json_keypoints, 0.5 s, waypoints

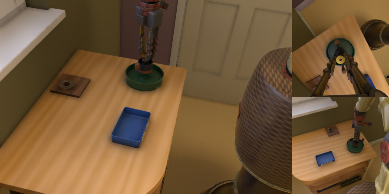R 570 -176 853, -1 0 -100, -89 45 0, 29. Base. Camera 349 854 1479, 15 -76 -63, -97 -25 7
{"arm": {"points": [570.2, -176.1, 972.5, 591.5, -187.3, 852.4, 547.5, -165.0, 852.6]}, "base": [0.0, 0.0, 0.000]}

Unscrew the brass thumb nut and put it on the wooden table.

{"arm": {"points": [570.2, -176.5, 973.1, 585.6, -164.8, 853.0, 552.4, -187.7, 853.3]}, "base": [0.1, 0.0, 0.000]}
